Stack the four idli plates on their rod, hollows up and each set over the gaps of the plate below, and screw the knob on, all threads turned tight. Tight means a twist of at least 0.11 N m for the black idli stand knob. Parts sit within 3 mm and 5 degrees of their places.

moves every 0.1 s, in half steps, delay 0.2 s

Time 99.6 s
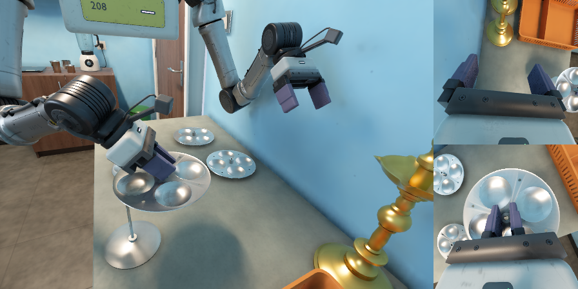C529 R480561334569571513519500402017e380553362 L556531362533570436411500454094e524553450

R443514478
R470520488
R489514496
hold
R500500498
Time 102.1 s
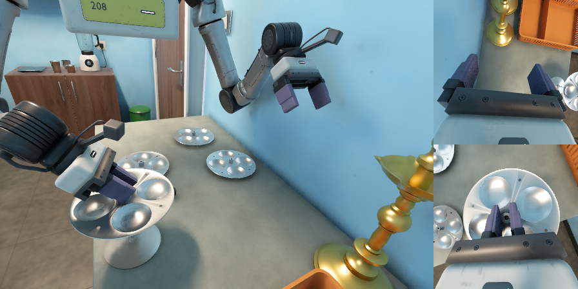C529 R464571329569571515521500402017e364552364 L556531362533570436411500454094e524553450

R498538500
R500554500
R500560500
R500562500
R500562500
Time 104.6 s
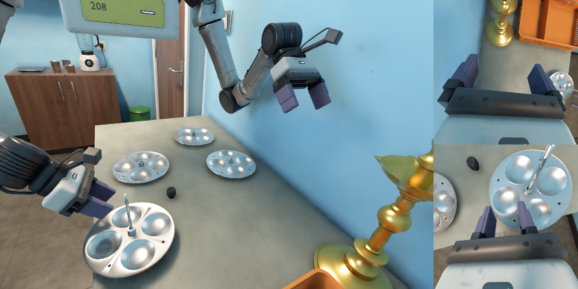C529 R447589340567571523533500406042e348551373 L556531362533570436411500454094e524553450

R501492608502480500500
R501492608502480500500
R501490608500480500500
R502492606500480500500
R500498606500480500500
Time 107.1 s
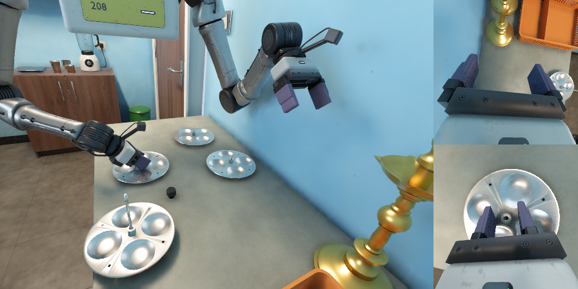C529 R446603402553571547566500425042e343554397 L556531362533570436411500454094e524553450

R500500500500500500460
R500500500500500500460
hold
hold
R500500500500500500465
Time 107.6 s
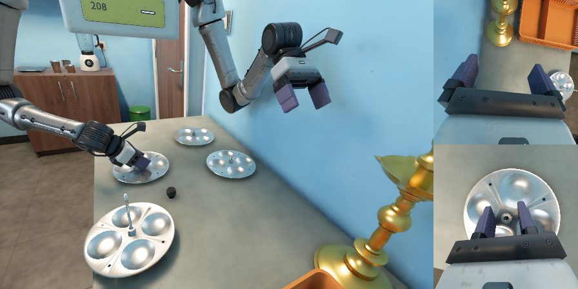C529 R446603402553571547566500425040e343554397 L556531362533570436411500454094e524553450

hold
hold
hold
hold
hold
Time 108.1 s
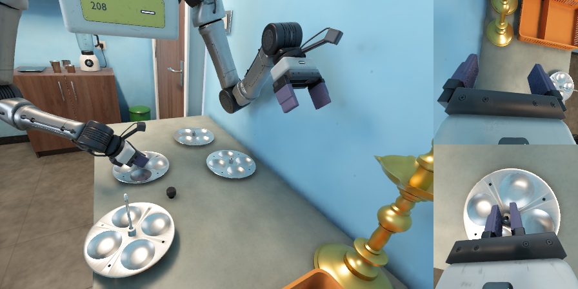C529 R446603402553571547566500425018e343554397 L556531362533570436411500454094e524553450

hold
R500478498500502500500
R501454496500504500500
R504430487500508500500
R507416473500512500500
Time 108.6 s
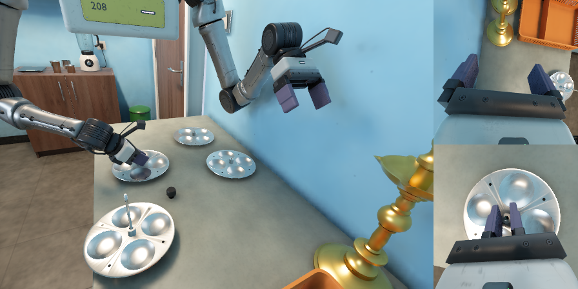C529 R446600402553571546565500424017e342553397 L556531362533570436411500454094e524553450

R512416455500514498500
R517422440500516498500
R521430427500516500500e519506461
R522438421500516500500e524506454
R523442417500516500500
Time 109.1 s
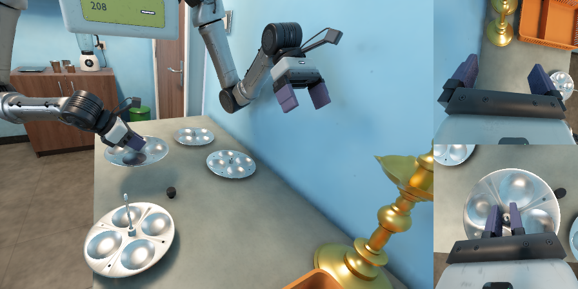C529 R448579391559571539555500417017e342553395 L555531362533570436411500454094e524553450

R523444417500516500500
R522452412500516500500
R522462408500516498500
R525474405500516500500
R526482401500516500500
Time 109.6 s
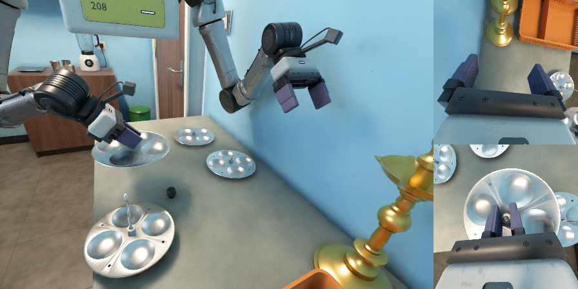C529 R455564367564571530542500409017e351555382 L556531362533570436411500454094e524553450

R526490401498516500500
R524496401498518500500
R523502405500516500500
R519504414500514500500
R515512440498510500500
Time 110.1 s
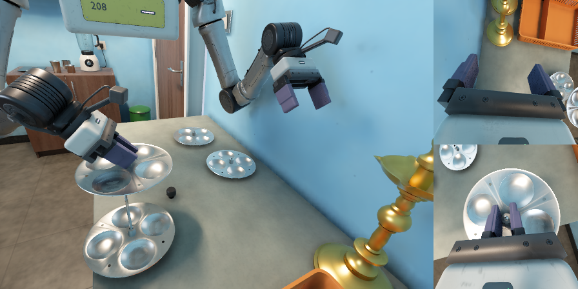C529 R462561340568571519527500404017e361554369 L556531362533570436411500454094e524553450

R508520467498506500500
R502516488
hold
hold
hold
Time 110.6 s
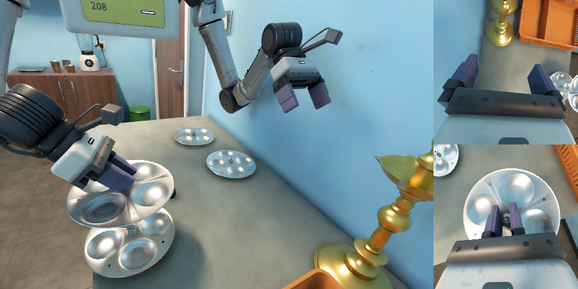C529 R464564329569571515521500402017e366553365 L556531362533570436411500454094e524553450

R500500500
R500502500
R500506498
R500508500
R500508500
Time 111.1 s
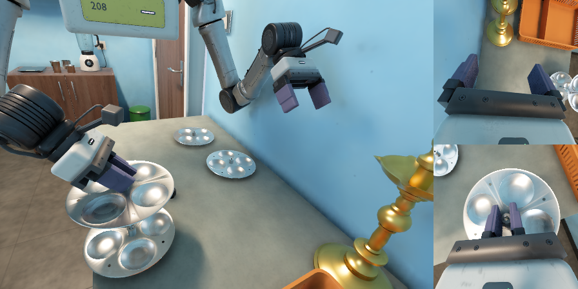C529 R464565329569571515521500402017e366553365 L556531362533570436411500454094e524553450

R500508500
R500510500
R500510500
R500508500
R500508500
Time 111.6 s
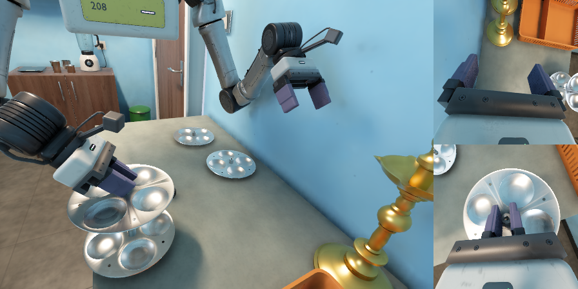C529 R465568329569571515521500402017e366553365 L556531362533570436411500454094e524553450

R500510500
R500510500
R500508500
hold
hold
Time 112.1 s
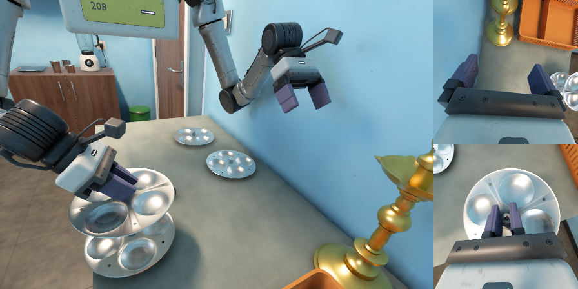C529 R465570329569571515521500402017e366554366 L556531362533570436411500454094e524553450

hold
R498518500
R498538500
R500552500e497504508
R500558500
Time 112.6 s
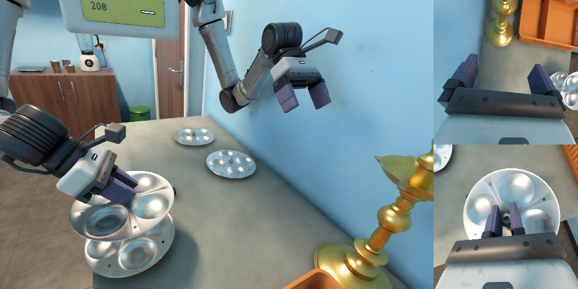C529 R464573329569571515521500402017e366554367 L556531362533570436411500454094e524553450

R500558500
R500552500
R500538500
R498526500500500500525
hold
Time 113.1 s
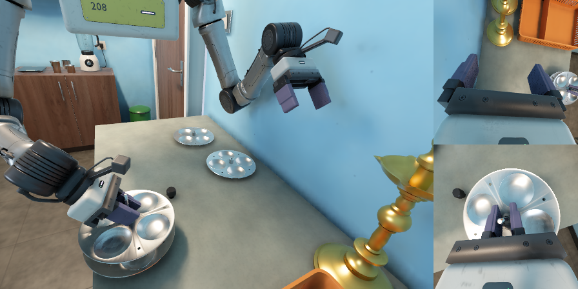C529 R465589329569571515521500402017e367555370 L556531362533570436411500454094e524553450

R500504500
hold
hold
hold
hold
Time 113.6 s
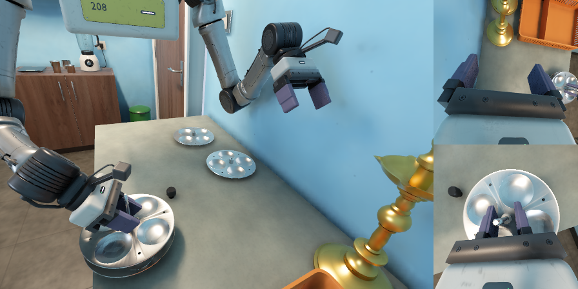C529 R465591329569571515521500402041e367556370 L556531362533570436411500454094e524553450

hold
hold
hold
R474490495
R449478491
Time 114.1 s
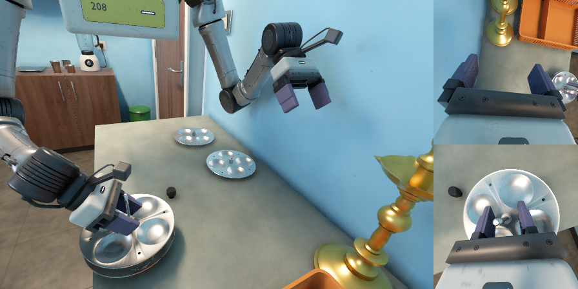C529 R465591329569571515521500402042e367556370 L556531362533570436411500454094e524553450

R427468497500498500500
R429464514500496500500
R464478553502494500500
R505492586502492500500
R528500605500492500500
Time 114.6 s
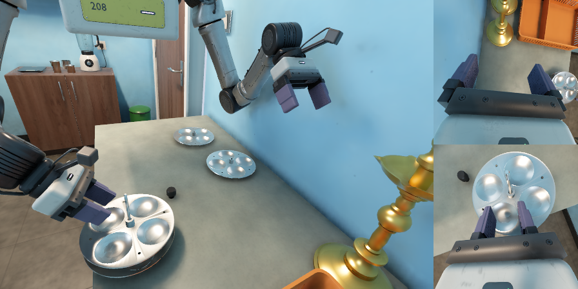C529 R450584330569571516523500403042e354553371 L555531362533570436411500454094e524553450

R530502607500492500500
R528502605500492500500
R529500603500492500500
R530500603500492500500
R529500603500492500500
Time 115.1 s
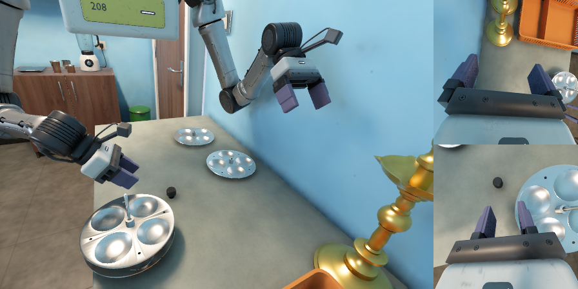C529 R456584358567571521530500405042e353556385 L555531362533570436411500454094e524553450

R527502602500492500500e512506549
R528502605500492500500
R529500603502492498500
R528500605502492498500
R529500603500490500500
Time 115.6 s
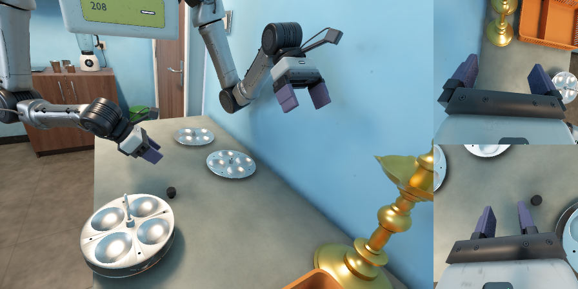C529 R464584387565571526537500407042e356558400 L555531362533570436411500454094e524553450

R529500603500490500500
R529502603500492500500
R529502603500492500500e523494555
R527500602500492500500e523494551
R527500602500492500500e523492555
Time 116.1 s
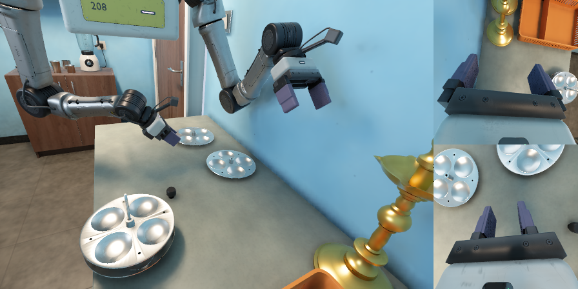C529 R472584415563571532545500411042e362558417 L556531362533570436411500454094e524553450

R528500605500492500500e527488556
R529500603500492500500e527486554
R527504602500492500500e527484552
R527506602500492500500e528484550
R523514598502492500500
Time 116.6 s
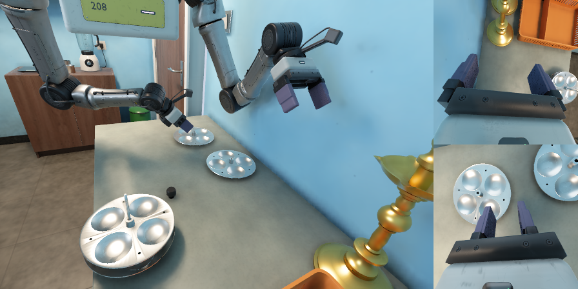C529 R480584444561571536551500414042e369556432 L556531362533570436411500454094e524553450

R520522591502492500500
R516524572500494500500
R510524548
R504516525500498500500
hold
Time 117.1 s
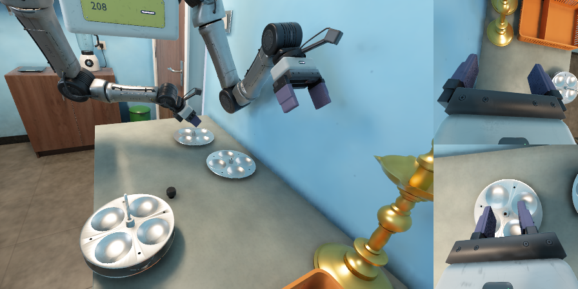C529 R485590468558571540557500418042e377551444 L556531362533570437411500454094e524553450

hold
hold
hold
hold
R500518500
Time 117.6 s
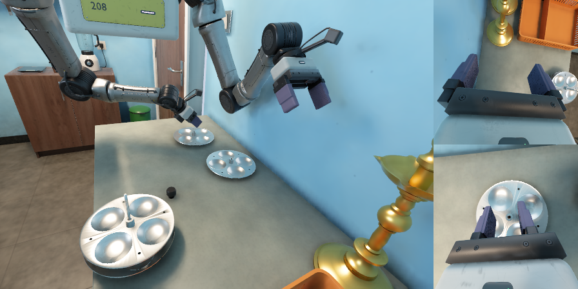C529 R485591469558571540557500418042e377551444 L556531362533570436411500454094e524553450

R500534500e505508485
R500544500e505510481
R500546500e507508483
R500538498
R500526500
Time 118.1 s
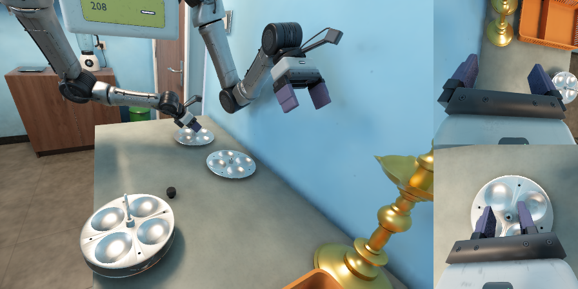C529 R485598469558571540557500418042e378552442 L556531362533570436411500454094e524553450

R500514500
R500504500
hold
R500498500500500500460
R500500500500500500460
